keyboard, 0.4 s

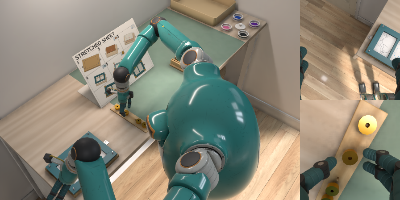R -143 1147 966, -1 100 0, 19 0 98, 40, tips 0 -29 145, 12 28 147, -12 28 146. L -289 857 439, -49 86 10, 21 1 98, 126, tips 0 75 145, 12 -74 147, -12 -75 146. Base. Camera 1990, -1 74 67, 100 2 0

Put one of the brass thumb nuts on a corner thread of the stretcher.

R> d1 f16 s1
